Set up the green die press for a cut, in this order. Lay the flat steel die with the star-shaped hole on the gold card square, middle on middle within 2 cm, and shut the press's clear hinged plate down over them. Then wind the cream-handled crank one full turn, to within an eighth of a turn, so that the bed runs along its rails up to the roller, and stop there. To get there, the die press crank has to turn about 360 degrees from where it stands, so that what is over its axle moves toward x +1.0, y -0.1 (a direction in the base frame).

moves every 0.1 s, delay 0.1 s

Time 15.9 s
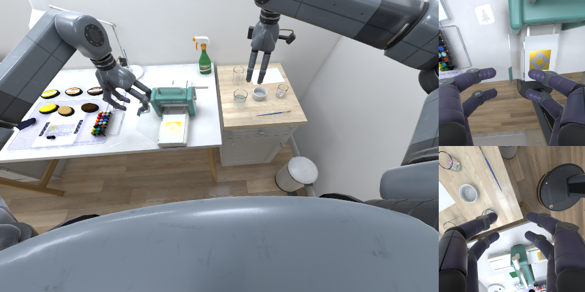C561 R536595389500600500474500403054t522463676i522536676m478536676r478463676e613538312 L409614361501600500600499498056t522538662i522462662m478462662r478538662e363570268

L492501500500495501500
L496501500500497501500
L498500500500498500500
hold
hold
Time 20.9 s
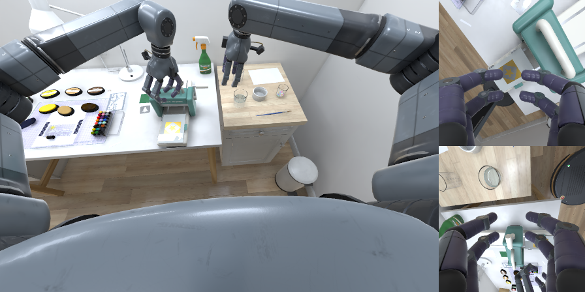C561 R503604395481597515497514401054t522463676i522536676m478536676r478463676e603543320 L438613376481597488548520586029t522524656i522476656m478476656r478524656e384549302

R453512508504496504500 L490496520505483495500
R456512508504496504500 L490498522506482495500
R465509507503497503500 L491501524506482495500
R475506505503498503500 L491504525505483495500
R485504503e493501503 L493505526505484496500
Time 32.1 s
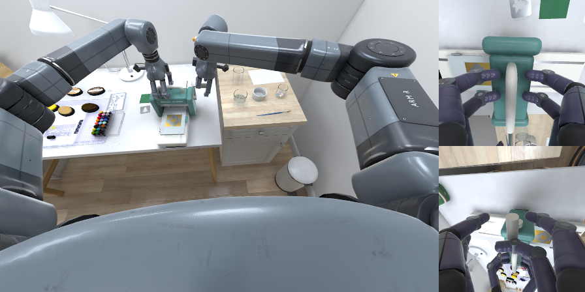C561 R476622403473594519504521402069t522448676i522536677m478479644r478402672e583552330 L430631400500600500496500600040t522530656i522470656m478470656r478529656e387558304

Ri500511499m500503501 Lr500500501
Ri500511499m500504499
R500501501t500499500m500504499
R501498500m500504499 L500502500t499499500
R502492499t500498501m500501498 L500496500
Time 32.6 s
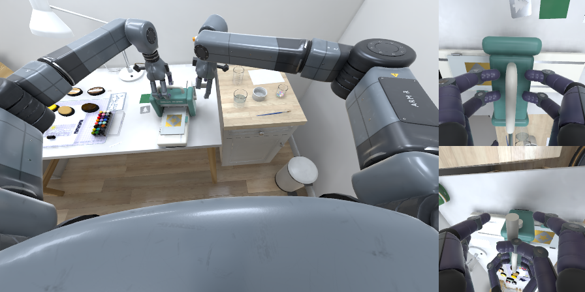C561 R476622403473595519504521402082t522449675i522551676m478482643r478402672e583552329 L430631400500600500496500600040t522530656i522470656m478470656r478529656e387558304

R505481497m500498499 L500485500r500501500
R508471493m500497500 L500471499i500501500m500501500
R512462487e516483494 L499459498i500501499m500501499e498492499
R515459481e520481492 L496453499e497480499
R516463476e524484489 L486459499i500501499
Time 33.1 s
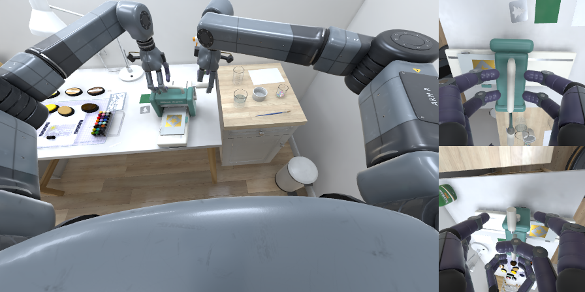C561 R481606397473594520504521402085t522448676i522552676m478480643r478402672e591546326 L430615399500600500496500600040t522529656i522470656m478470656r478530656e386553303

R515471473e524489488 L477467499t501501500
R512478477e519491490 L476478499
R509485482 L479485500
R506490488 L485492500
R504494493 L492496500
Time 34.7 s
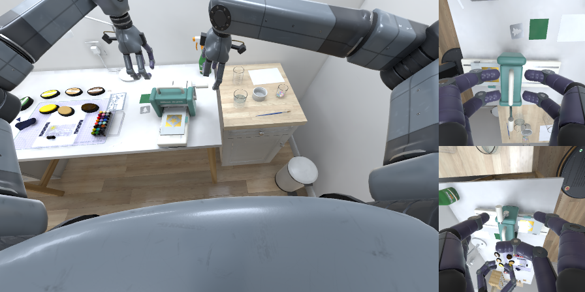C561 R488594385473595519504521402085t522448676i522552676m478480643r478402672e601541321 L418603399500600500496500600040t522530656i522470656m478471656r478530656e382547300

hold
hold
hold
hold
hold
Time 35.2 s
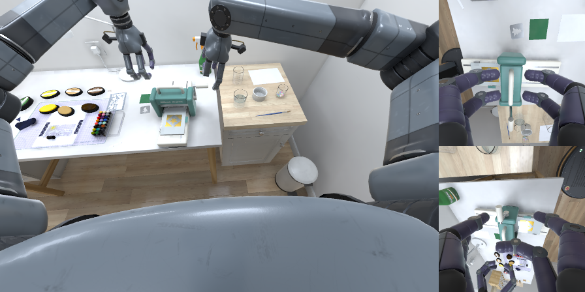C561 R488594385473595519504521402085t522448676i522552676m478480643r478402672e601541321 L418603399500600500496500600040t523530656i522470656m478471656r478530656e382547300

hold
hold
hold
hold
hold
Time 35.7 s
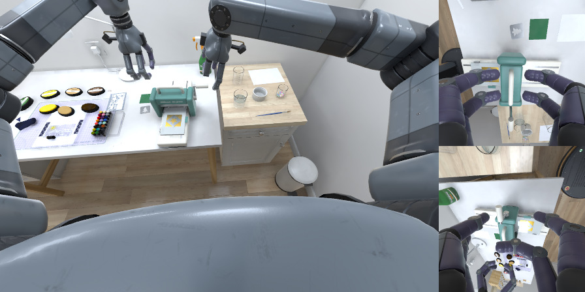C561 R488594385473595519504521402085t522448676i522552676m478480643r478402672e601541321 L418603399500600500496500600040t522530656i522470656m478471656r478530656e382547300

done
